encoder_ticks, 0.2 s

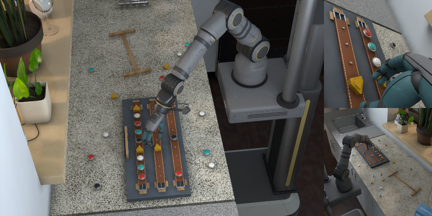R joints -30 28 9 95 -9 20 6, 478 337 59, 0 -1 -100, 78 62 0, 39, tips 13 14 104, 20 65 105, 5 65 105. Torso joints 579. Base. Camera 526 1553 1481, -5 -69 -72, -100 9 -3
1707,2363,2151,3132,1941,2281,2113,39,13,14,104,20,65,105,5,65,105,579,0,0,2048

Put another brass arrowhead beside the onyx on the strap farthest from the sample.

1886,2343,2248,3148,2017,2298,1946,43,13,11,104,20,68,105,5,67,105,579,0,0,2048
